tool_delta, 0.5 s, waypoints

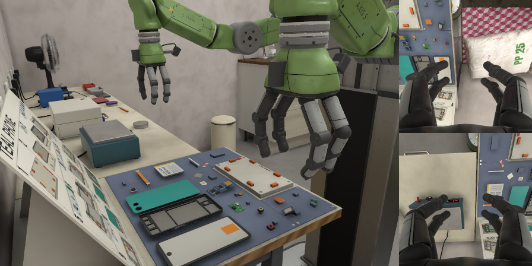R -139 172 857, 0 100 0, 48 0 -88, 65, tips 18 -40 147, 18 40 147, -18 40 147, -18 -40 147. L 129 171 390, 0 100 0, 47 0 -88, 65, tips 18 41 147, 18 -40 147, -18 -40 147, -18 40 147. Base. Camera 359, -1 32 95, 100 4 0

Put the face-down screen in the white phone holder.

R500499552500500500499t500500500i500500500m500500500r500500500 L500500552500500500501t500500500i500500500m500500500r500500500 B500500500
